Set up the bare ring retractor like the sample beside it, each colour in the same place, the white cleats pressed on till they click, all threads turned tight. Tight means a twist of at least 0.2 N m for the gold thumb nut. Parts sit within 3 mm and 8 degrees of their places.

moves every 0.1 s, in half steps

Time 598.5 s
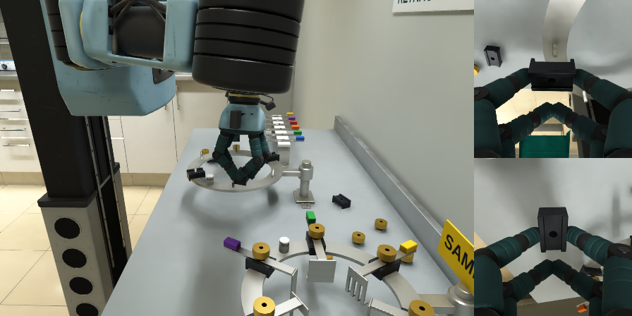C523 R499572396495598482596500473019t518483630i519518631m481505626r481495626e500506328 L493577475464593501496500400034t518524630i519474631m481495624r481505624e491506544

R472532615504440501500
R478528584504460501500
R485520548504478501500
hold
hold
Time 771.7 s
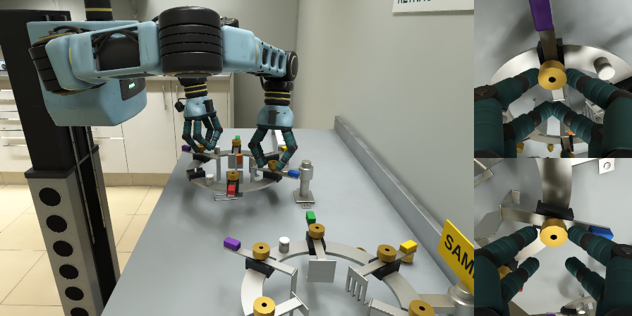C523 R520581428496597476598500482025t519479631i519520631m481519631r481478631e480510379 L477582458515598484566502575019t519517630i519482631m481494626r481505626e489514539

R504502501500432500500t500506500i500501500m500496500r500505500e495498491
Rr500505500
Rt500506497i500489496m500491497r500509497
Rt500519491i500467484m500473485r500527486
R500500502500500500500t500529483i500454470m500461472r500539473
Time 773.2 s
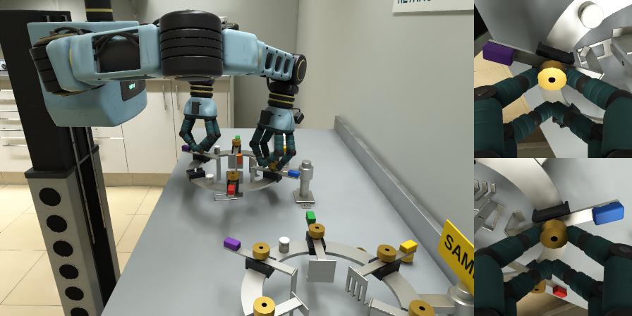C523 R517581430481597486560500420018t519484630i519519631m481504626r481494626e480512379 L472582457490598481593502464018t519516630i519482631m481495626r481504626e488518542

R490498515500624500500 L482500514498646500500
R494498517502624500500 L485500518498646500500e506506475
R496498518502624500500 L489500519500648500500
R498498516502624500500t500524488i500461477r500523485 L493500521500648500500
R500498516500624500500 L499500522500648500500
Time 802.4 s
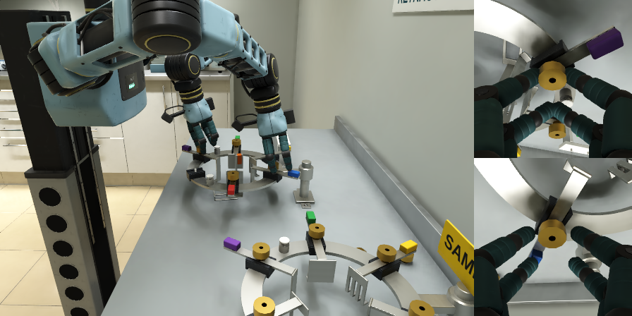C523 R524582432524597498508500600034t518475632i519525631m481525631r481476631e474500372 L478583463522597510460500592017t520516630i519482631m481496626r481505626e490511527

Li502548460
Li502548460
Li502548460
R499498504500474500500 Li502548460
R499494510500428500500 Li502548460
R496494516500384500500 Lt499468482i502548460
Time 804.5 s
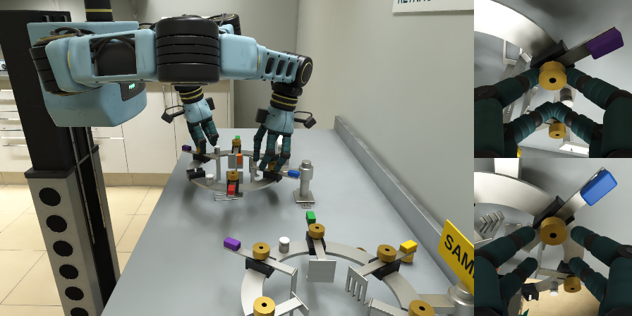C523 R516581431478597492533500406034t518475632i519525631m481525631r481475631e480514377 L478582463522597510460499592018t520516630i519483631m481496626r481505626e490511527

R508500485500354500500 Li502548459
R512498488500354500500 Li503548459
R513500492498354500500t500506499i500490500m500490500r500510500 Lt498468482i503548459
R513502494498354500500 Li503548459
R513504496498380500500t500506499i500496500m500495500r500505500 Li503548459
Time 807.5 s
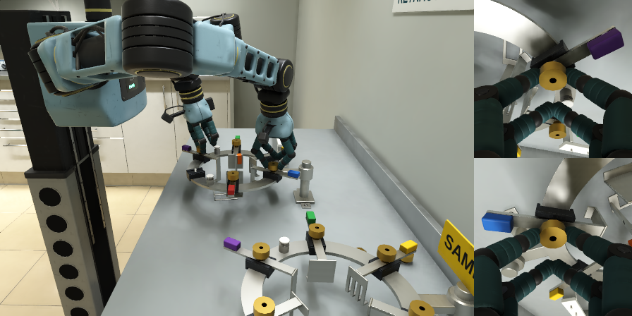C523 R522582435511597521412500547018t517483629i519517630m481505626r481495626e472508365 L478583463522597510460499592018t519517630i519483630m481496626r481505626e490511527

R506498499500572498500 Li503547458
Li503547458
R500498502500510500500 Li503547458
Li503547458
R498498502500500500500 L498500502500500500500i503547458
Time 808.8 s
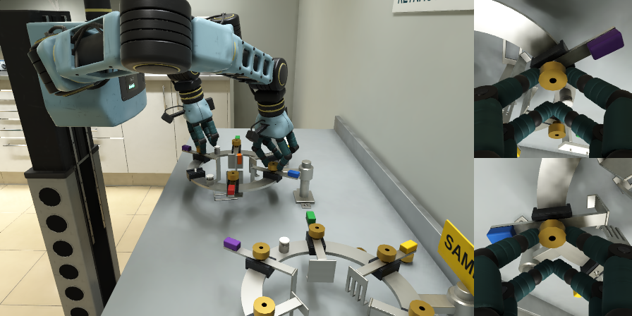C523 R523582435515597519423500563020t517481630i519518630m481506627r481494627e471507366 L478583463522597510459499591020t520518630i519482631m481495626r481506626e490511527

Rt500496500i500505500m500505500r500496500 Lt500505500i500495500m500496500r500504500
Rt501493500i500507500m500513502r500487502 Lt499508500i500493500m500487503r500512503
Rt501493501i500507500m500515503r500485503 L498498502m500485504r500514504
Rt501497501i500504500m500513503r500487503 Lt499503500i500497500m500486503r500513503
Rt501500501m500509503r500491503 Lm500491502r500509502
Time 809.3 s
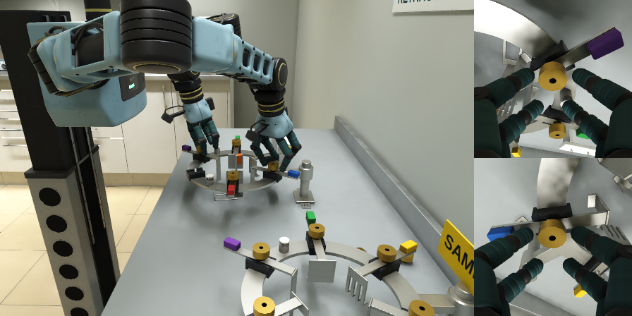C523 R523582435515597519423500564036t518473631i519526631m481520630r481480629e471507366 L478582463522597510460499592036t519526631i519474631m481480630r481520630e490511527

Rm500505501 L498498502m500495501
R498492500m500503501r500497501 L498492502m500497501r500503501
R499474494 L494472499t500500501
R502456482 L488448496500498500500t500496500i500504500m500502500r500497500
R525442453i500500501 L483422490500484498500t500496500m500503500r500497500
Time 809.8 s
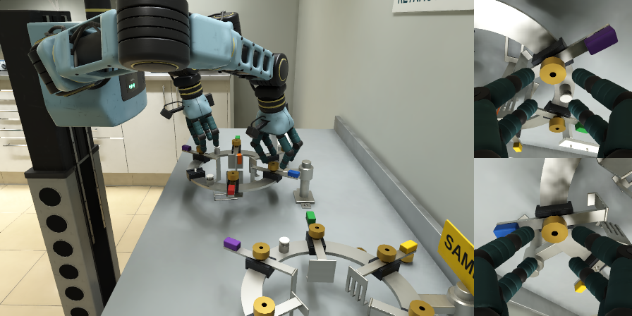C523 R523579434515597519423500564035t519474631i519526631m481525631r481475631e470506364 L477578463522597510460499591034t519525631i519475631m481476631r481524631e489509527

R551440422 L486412486503462494500t500492498i500513497m500513497r500487497
R572444401 L504440482507428491500t500498500i500502500m500502500r500499500
R579450396 L523482483512398488500t500489496i500517494m500517494r500483494
R569460411 L534510485516378488500t500502501i500496501m500496501r500504501
R554470433498500498500 L538516487520370489500e487490432
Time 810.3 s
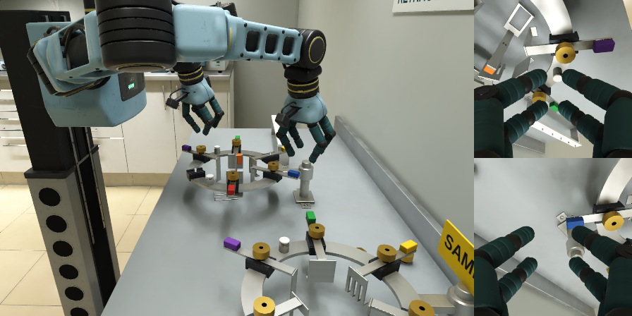C523 R537567415515597519423499564035t519474631i519526631m481525631r481475631e467506361 L479568459517595528417498556012t519516629i519487628m481488628r481512628e488504517

R529482464 L538514487519368491500i500491503r500509503e487492438
R510490485 L538510487521370493500m500495502e489502450
L538508489520370499500e497524463
L540508491520370503500
L542508492517370506500
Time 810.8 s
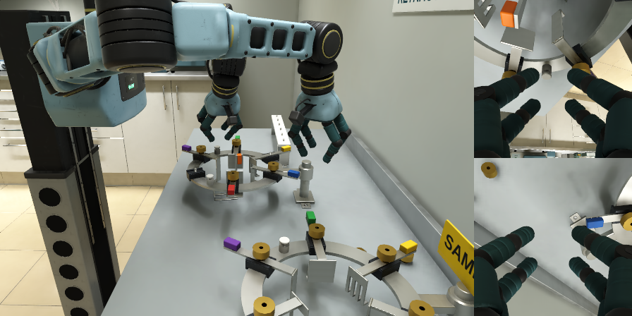C523 R541565409516597519423500564035t519474631i519526631m481525631r481475631e467506361 L487571457480588544408499460026t519521631i519479631m481479631r481521631e486506507

L542510492515370510500
L542510492512370514500
L543510494510370516500
L547512492506372517500
L550516491502380516500e513526562
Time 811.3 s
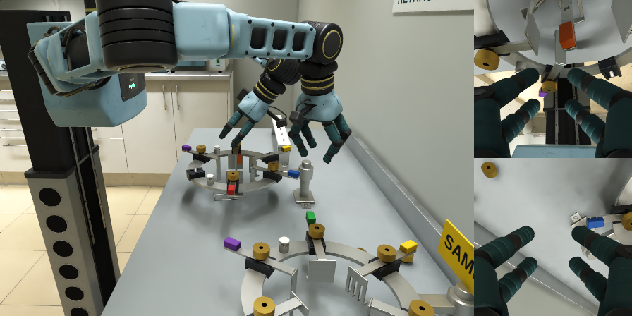C523 R541565409516597519423500564035t519474631i519526631m481525631r481475631e467506361 L496573453441580510484500401026t519521631i519479631m481479631r481521631e489516513

L542526486500416512500
L531534482
L514526484
L503514490
R498498502
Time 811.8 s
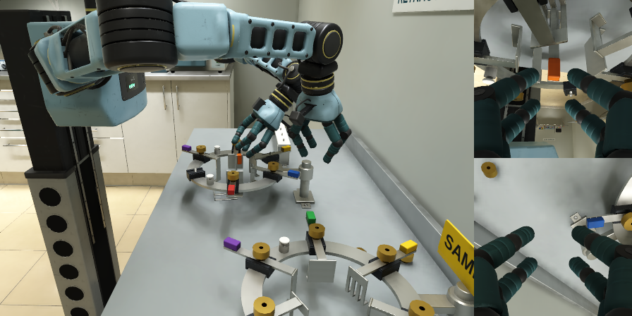C523 R541565409516597519423500564035t519474631i519526631m481525631r481475631e466506360 L502579449437576488520501402027t519521631i519479631m481479631r481521631e490520515

L497500504
hold
hold
hold
L490504499
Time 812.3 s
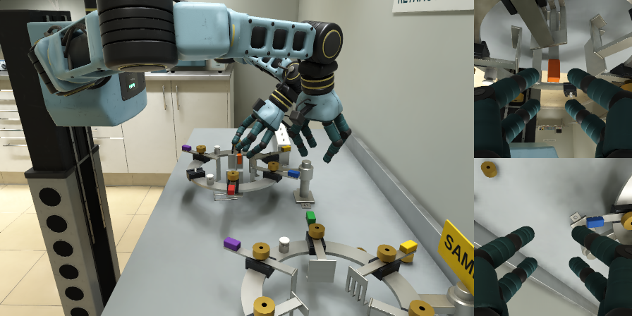C523 R542565410516597519423500564035t519474631i519526631m481525631r481475631e467506361 L502579450437577488520501402027t519521631i519479631m481479631r481521631e490520515

L482510498
L476518499
L476520499498500500500
L478520499
L482518499t500496500i500505500m500506500r500495500
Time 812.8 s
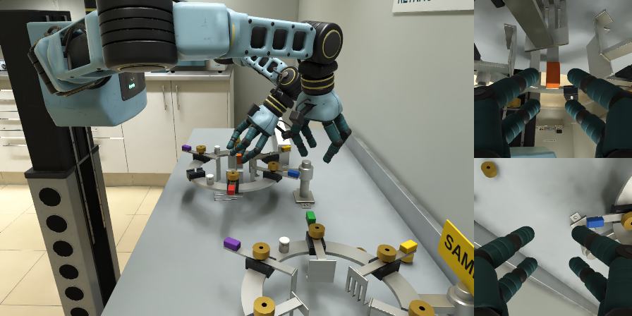C523 R542565410516597519423500564035t519474631i519526631m481525631r481475631e467506361 L499582449437577487520500402027t519521631i519479631m481479631r481521631e490521517

L486512500
L490508501t500495500i500505500m500506500r500495500
Lt500496500i500505500m500506500r500495500
Lt500496500i500505500m500506500r500495500
Lt500496500i500505500m500506500r500495500
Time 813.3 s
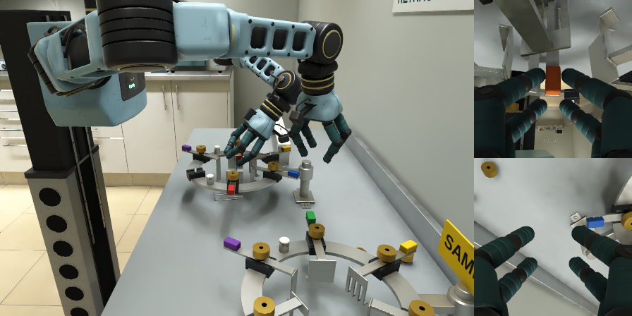C523 R542565410516597519423500564035t519474631i519526631m481525631r481475631e467506361 L497584448437577487520500402013t519515631i519485631m481487631r481514631e490522517

Lt500496500i500505500m500506500r500495500
Lt500501500i500500499m500506500r500495500
Lt500501500m500506500r500495500
Li500500499r500495500
Lt500499499i500502499m500502499r500499499
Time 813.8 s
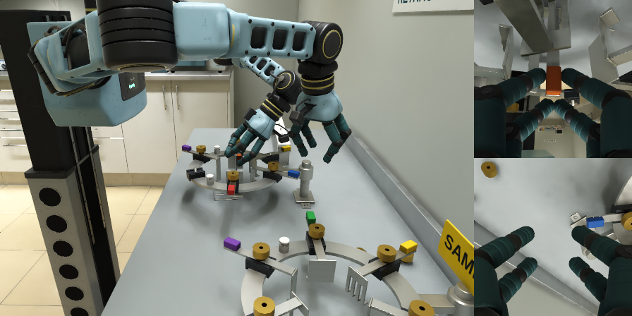C523 R542565410516597519423500564035t519474631i519526631m481525631r481475631e467506361 L497584448437577487520500402013t519515631i519486631m481494632r481508632e490522517

Lt500485494i500522491m500521488r500480489
Lt500473485i500538475m500537471r500464473
Lt500467477i500546460m500543456r500456458
Lt500468478
Lt500469479r500458459
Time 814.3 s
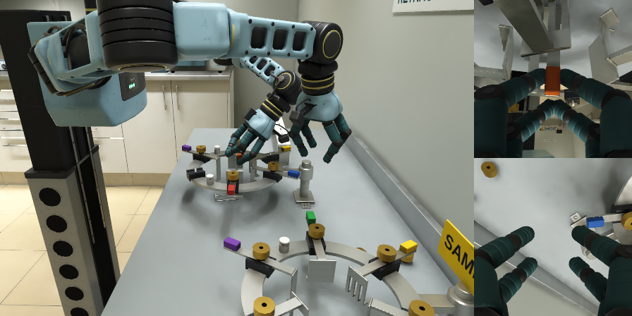C523 R542565410516597519423500564035t519474631i519526631m481525631r481475631e467506361 L497584448437577487520500402006t519511629i519488630m481497630r481506630e490522517

L498496502m500542457
L498484500
L501466496
L501450496
L501438496
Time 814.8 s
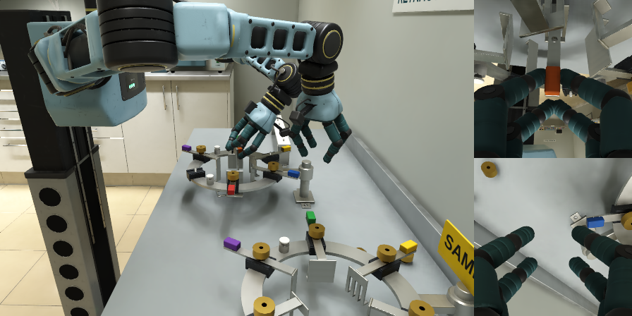C523 R542565410516597519423500564035t519474631i519526631m481525631r481475631e467506361 L497579447437577487520500402006t519511629i519488630m481497630r481506630e490520517

L498432500
L498428502
L497428504
L497430504
L496430501
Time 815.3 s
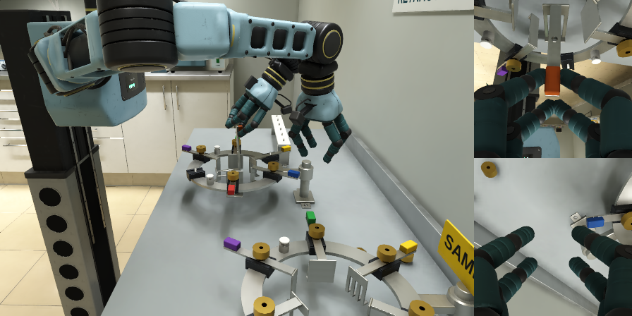C523 R542565410516597519423500564035t519474631i519526631m481525631r481475631e467506361 L498563447437577487520500402006t519511629i519488630m481497630r481506630e490513518

L496430501
L498426502
L499422504500500498500
L504418513506498485500e486442500
L515418524510496469500
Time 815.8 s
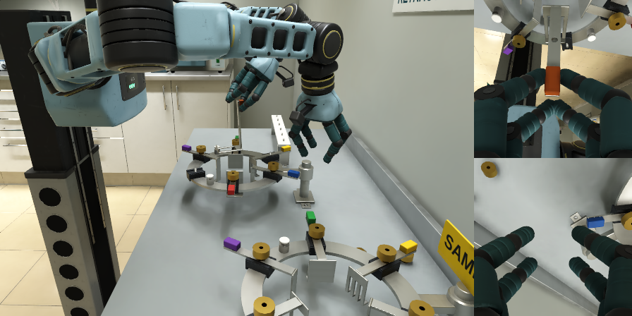C523 R542565410516597519423500564035t519474631i519526631m481525631r481475631e467506361 L499547448441580488521501402006t519511629i519488630m481497630r481506630e488505518

L525444540517494454500t500470480i500545459
L534476549520492446500
L537504552520490442500
L536516549520490440500
L532522547520490440500
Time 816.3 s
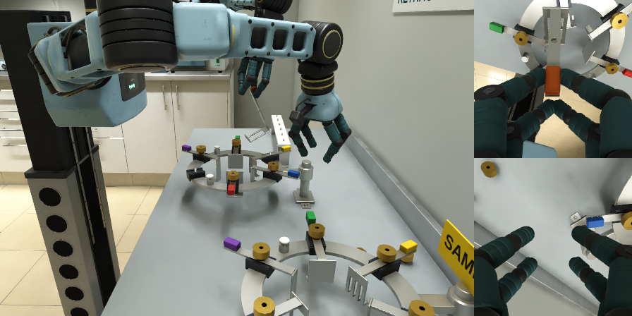C523 R542565410516597519423500564035t519474631i519526631m481525631r481475631e467506361 L507544458479598499528505404006t519511629i519488630m481497630r481506630e483490526

L530522545520492440500
L530522545520492440500
L530522545521492438500
L530524545523490439500
L530524543522490441500e470458486
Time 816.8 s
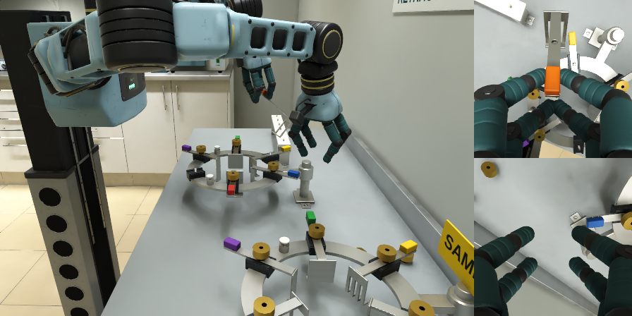C523 R541565410516597519423500564035t519474631i519526631m481525631r481475631e467506361 L515550468524596515538505408007t519511629i519488630m481497630r481506630e477481530

L530526545520490440500
L534528547520492440500
L536530549520492440500
L537532550520492444500
L534528545517492454500
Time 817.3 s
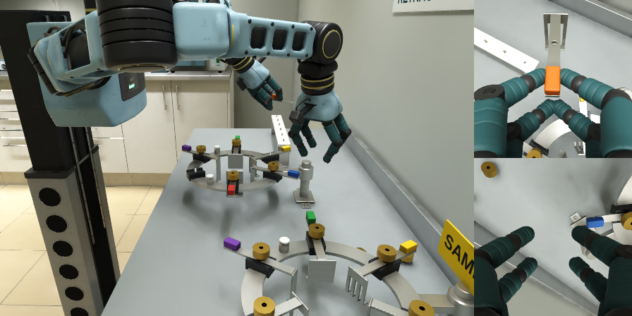C523 R541565410516597519423500564035t519474631i519526631m481525631r481475631e467506361 L524556478560574531545501411006t519511629i519488630m481497630r481506630e472474524

L527522536513494465500t500470481i500545458
L515512524507496479500
L504506513
hold
hold
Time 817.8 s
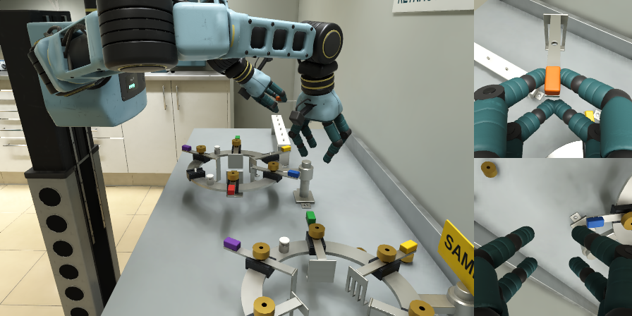C523 R542565410516597519423500564035t519474631i519526631m481525631r481475631e467506361 L527559482568565535547499412006t519511629i519488630m481497630r481506630e472475520

hold
B498498500
B493494500
B485487500
B476480500
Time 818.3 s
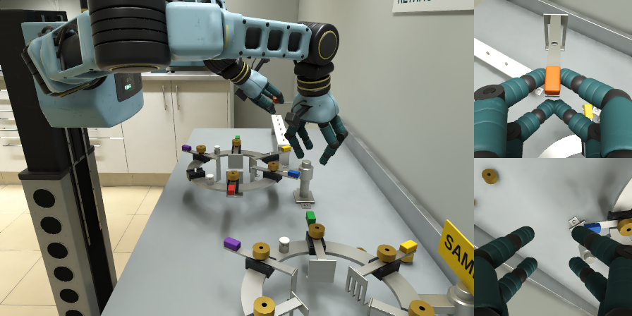C523 R538565407516597518423500564035t519474631i519526631m481525631r481475631e463506358 L524559480567565535547499412006t519511629i519488630m481497630r481506630e468475517

B469473500
B463468500
B457463500
B453460500
B451457500
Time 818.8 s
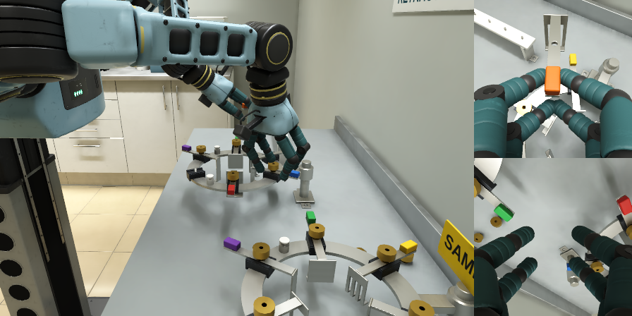C523 R514565388516597518423500564035t519474631i519526631m481525631r481475631e442506341 L500559460567565535547499412006t519511629i519488630m481497630r481506630e447475500

B449456500
B449456500
B450458499
B453460499
Lt500471482i501545457 B457463500
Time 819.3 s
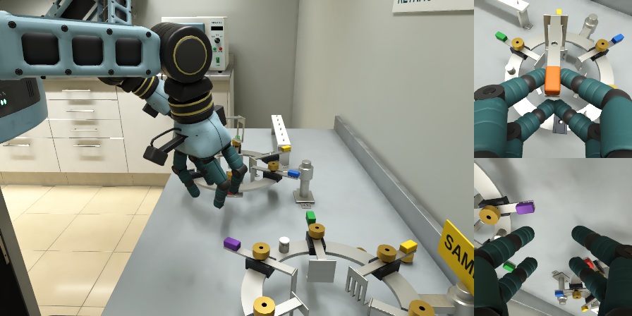C523 R486565365516597519423501564035t519474631i519526631m481525631r481475631e414506318 L472558438568565535547499412007t519511629i519488630m481497630r481506630e420475477

B462467500
B468472500
B475478500
B483485500
B491492500
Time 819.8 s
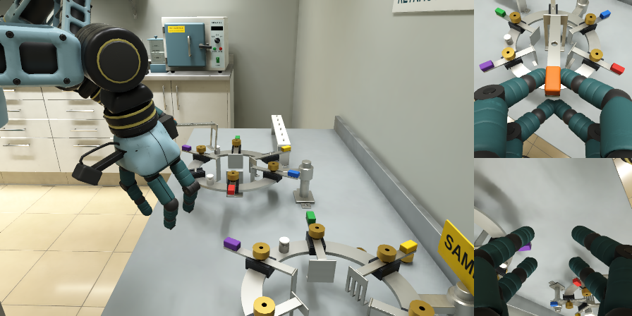C523 R472565353516597519423501564035t519474631i519526631m481525631r481475631e398506305 L458558425568565536547499412007t519511629i519489630m481497630r481506630e403475464

hold
hold
hold
hold
hold
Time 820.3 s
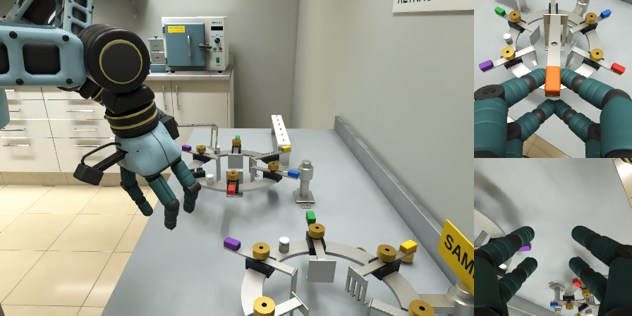C523 R472565353516597519423500564035t519474631i519526631m481525631r481475631e397506304 L458559426567565535547499412007t519511629i519489630m481497630r481506630e403475463

hold
hold
hold
L498506502500500498500
L496512501503500496500
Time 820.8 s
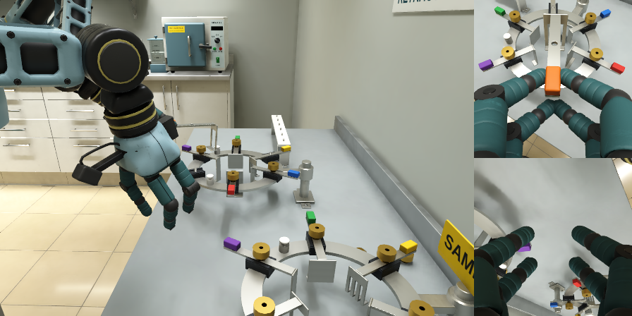C523 R472565353516597519423500564035t519474631i519526631m481525631r481475631e397506304 L458559426568564535547499412007t519511629i519489630m481497630r481506630e403475463

L494526501503498494500
L494538499505498491500
L494554499506496489500i501545456
L494566499508496487500e529550454
L494572499e542568474
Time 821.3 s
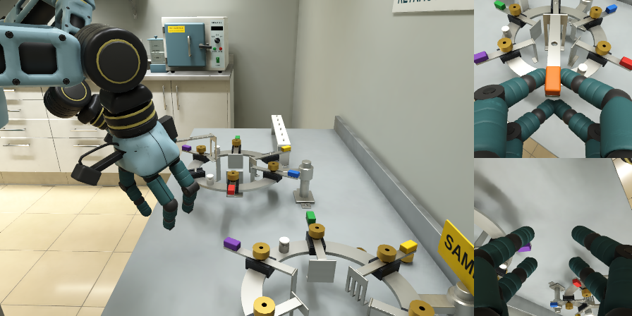C523 R472565353516597519423500564035t519474631i519526631m481525631r481475631e397506304 L458570425571558540549500413006t519511629i519489630m481497630r481506630e406480455

L496574501e547576494
L495568503e540570500
L495560503e532562500
L496546501e526552504
L498534502e520542505
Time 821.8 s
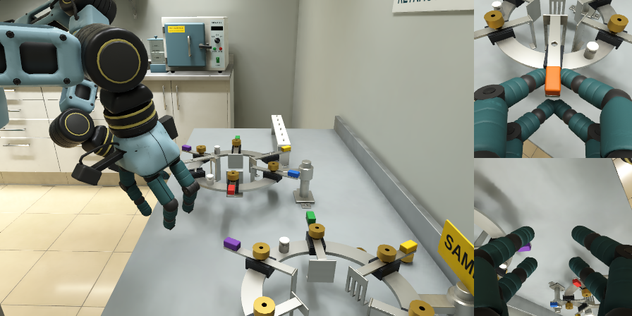C523 R472565353516597519423501564035t519474631i519526631m481525631r481475631e397506304 L457583425571557541549500413006t519511629i519489630m481497630r481506630e414495455

L498522502e512528504
L498514502
hold
hold
hold
hold
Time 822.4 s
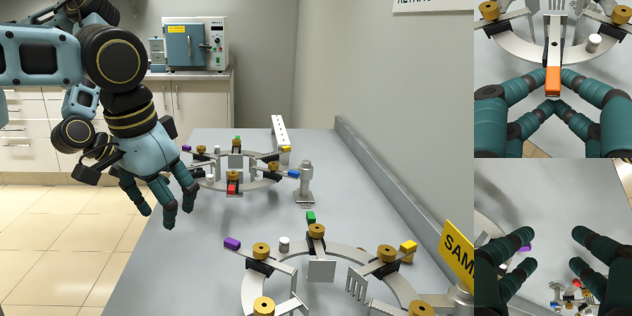C523 R472565353516597519423500564035t519474631i519526631m481525631r481475631e397506304 L457586425572557540549500413006t519511629i519489630m481497630r481506630e416498455

L499500506500502498500
L501500508500506498500
L503500510500508498500
L503500510498508498500
L501502510498508500500
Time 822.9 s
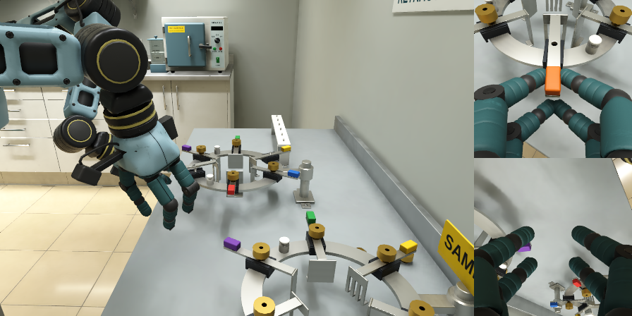C523 R472565353516597519423500564035t519474631i519526631m481525631r481475631e397506304 L458586427574557537545499411006t519511629i519489630m481497630r481506630e416497456

L501502508498506500500t499471483i501545455
L501500506500504500500
L499500504
L498504502
L498508502t501470482i501545456e509516509
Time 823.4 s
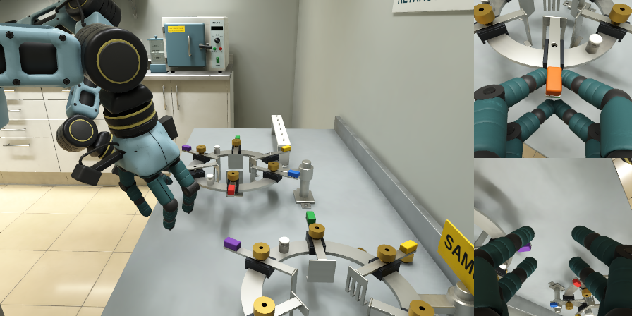C523 R472565353516597519423500564035t519474631i519526631m481525631r481475631e397506304 L458587427575557535543499410007t518512630i519489630m481497630r481506630e416497457

L498510502e512524516
L497510504e512526516
L497512504
L497510504
L498506502500500498500
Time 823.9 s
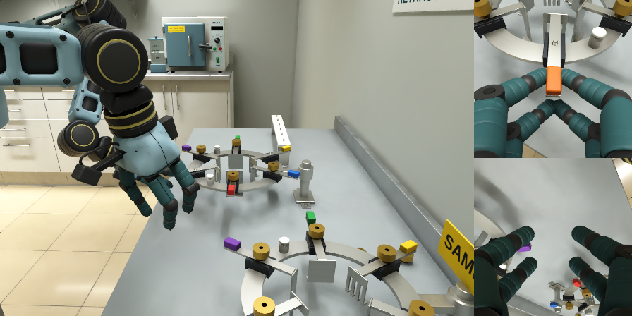C523 R472565353516597519423500564035t519474631i519526631m481525631r481475631e397506304 L458590427575557535543499410007t518512630i519489630m481497630r481506630e418501459

hold
hold
hold
L500500500500496500500
L500500498500492500500
L501498496500490500500
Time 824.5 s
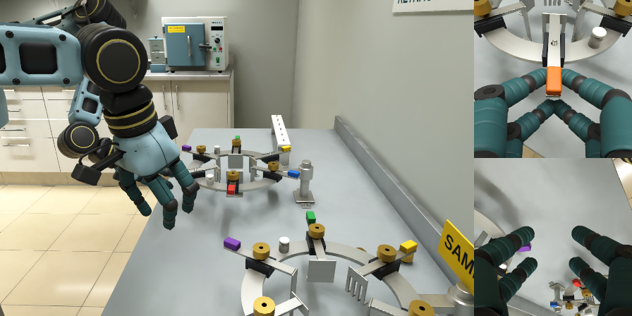C523 R472565353516597519423500564035t519474631i519526631m481525631r481475631e397506304 L459590427574556536545499411007t518512630i519489630m481497630r481506630e418502459

L498498498500490500500
L500498498500492500500
L500500500498494500500t500476487i501538470m500535470r500465472
L500498500t500492497i500515493m500514493r500486493
Lt500501500i500499500m500499500r500501500
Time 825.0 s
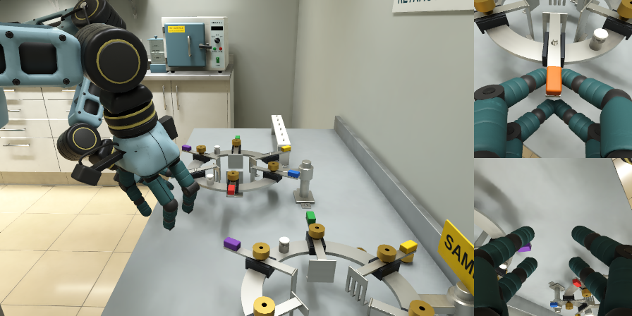C523 R472565353516597519423500564035t519474631i519526631m481525631r481475631e397506304 L459590426572557540550499413007t518513630i519489630m481496631r481506630e418504457

Lt500503500i500497500m500497500r500503500
Lt500505500i500495500m500495500r500505500
Lt500508500i500492500m500487500r500511500
Li500492500m500487500
Lt500502501i500497501
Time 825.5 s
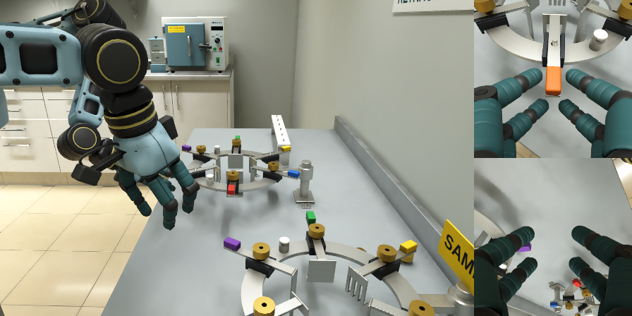C523 R472565353516597519423500564035t519474631i519526631m481525631r481475631e397506304 L459590426572557540550498413024t518521630i519481630m481485631r481516631e418504457

hold
L498496502r500502500
L494494501
L481482493
L462468483500500502500
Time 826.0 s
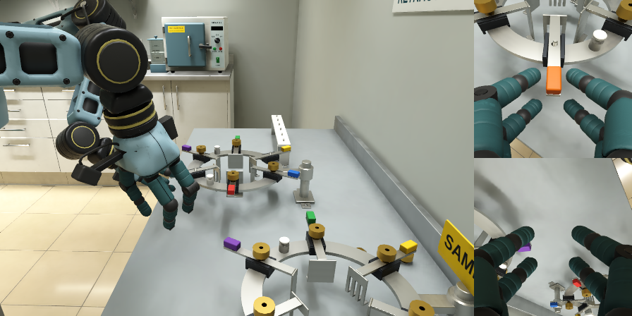C523 R472565353516597519423500564035t519474631i519526631m481525631r481475631e397506304 L458589426572557540550498413024t518520631i519480631m481480631r481520631e418503457

L444442480494500513500
L436424493486502528500
L447422545475502547500i500499500
L464432600469504560500
L477444638464504570500
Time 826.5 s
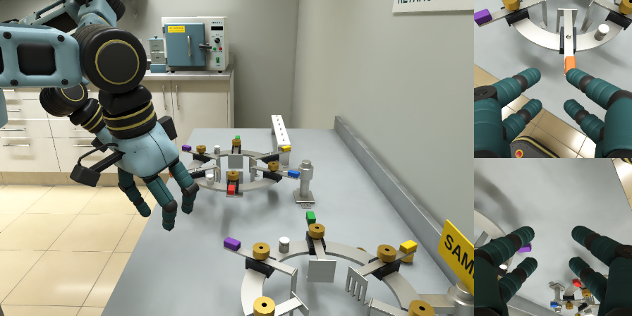C523 R472565353516597519423500564035t519474631i519526631m481525631r481475631e397506304 L447575430556576531549500413024t518520631i519480631m481480631r481520631e414491477

L481450651461506573500
L479454651459506575500
L479456649461506573500
L480458647464506570500
L480462641469504562500e427546577
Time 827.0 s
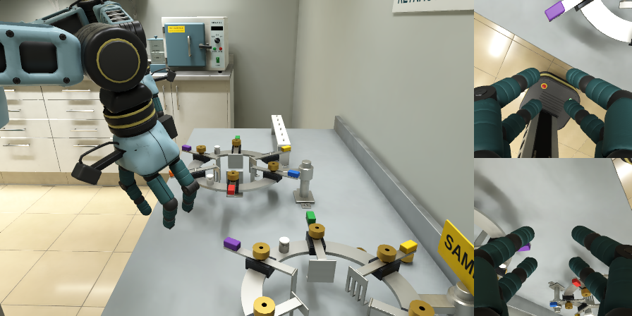C523 R472565353516597519423501564035t519474631i519526631m481525631r481475631e397506304 L442566462508600504544500410024t518520631i519480631m481480631r481520631e392499520

L483468619477504547500
L485476591486502530500
L490486555494502517500
hold
hold
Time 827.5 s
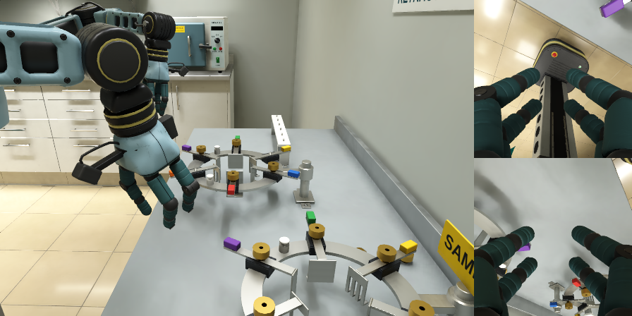C523 R472565354516597518423501564035t519474631i519526631m481525631r481475631e397506304 L439561479485599492543499410024t518520631i519480631m481480631r481520631e384504527

hold
hold
hold
B504501500
B512504500
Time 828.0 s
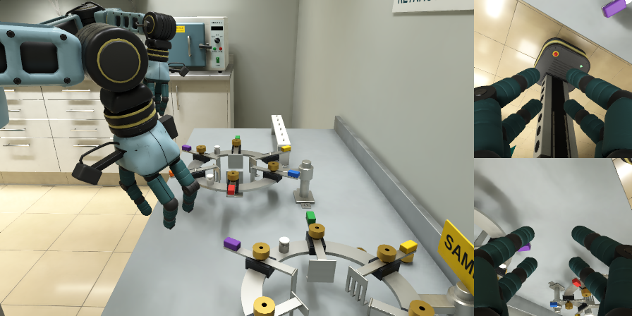C523 R472565354516597518423501564035t519474631i519526631m481525631r481475631e398506304 L439561480485599493543500409024t518520631i519480631m481480631r481520631e385504527

B521507500
B528509500
B535511500
B541513500
B546515500
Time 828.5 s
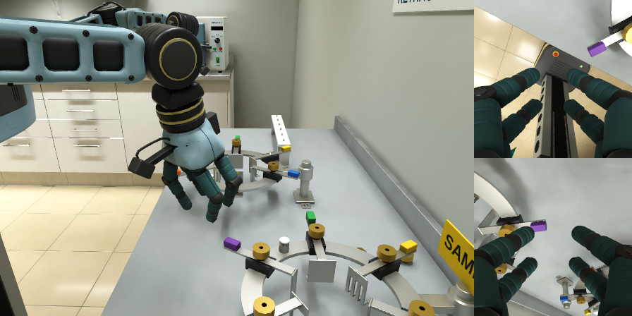C523 R489565358516597518423500564035t519474631i519526631m481525631r481475631e415506309 L456561484484598493543500409024t518520631i519480631m481480631r481520631e401504532

B550516500
B553516500
B554517500
B554517500
B553517500
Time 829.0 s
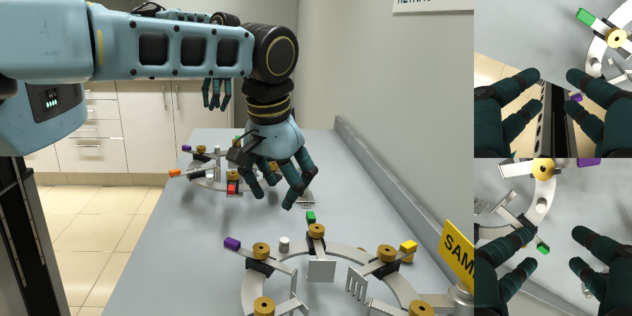C523 R518565366516597518423500564035t519474631i519526631m481525631r481475631e443506317 L485561493484598493543500409024t518520631i519480631m481480631r481520631e430504540

B550516500
B545514500
B540512500
B534511500
B527509500
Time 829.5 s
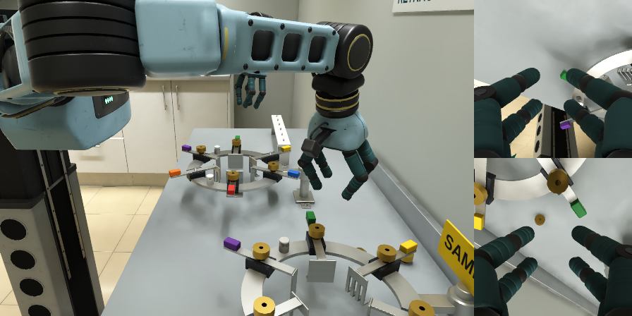C523 R542565373516597518423500564035t519474631i519526631m481525631r481475631e466506324 L509561499484598493543500410024t518520631i519480631m481480631r481520631e453504547

B519506500
B511503500
hold
hold
hold
